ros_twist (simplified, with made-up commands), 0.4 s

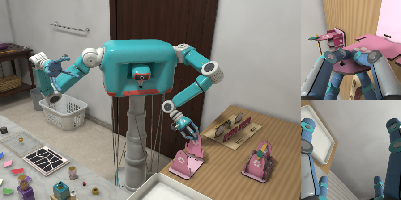R 359 -412 482, 83 56 -7, 55 -76 35, 126, tips 0 -73 123, 72 0 123, 0 72 123, -72 0 123. L 464 213 141, 64 51 -58, 13 -81 -58, 2, tips 0 7 122, 8 0 123, 0 -8 123, -8 0 123. Base. Camera 1455 -329 853, -87 25 -42, 26 97 4

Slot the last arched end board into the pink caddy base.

right_twist: {linear: {x: 0.000, y: 0.000, z: 0.000}, angular: {x: 0.00, y: 0.00, z: 0.00}}
right_gripper: {position: 0.126}
right_thumb: {thumb_x: 0.000, thumb_y: 0.000, thumb_z: 0.000}
right_index: {index_x: 0.000, index_y: 0.000, index_z: 0.000}
right_middle: {middle_x: 0.000, middle_y: 0.000, middle_z: 0.000}
right_ring: {ring_x: 0.000, ring_y: 0.000, ring_z: 0.000}
left_twist: {linear: {x: 0.000, y: -0.001, z: -0.016}, angular: {x: 0.00, y: 0.00, z: 0.00}}
left_gripper: {position: 0.000}
left_thumb: {thumb_x: 0.000, thumb_y: 0.000, thumb_z: 0.000}
left_index: {index_x: 0.000, index_y: 0.000, index_z: 0.000}
left_middle: {middle_x: 0.000, middle_y: 0.002, middle_z: -0.003}
left_ring: {ring_x: 0.000, ring_y: 0.000, ring_z: 0.000}
cmd_vel: {linear: {x: 0.000, y: 0.000}, angular: {z: 0.000}}
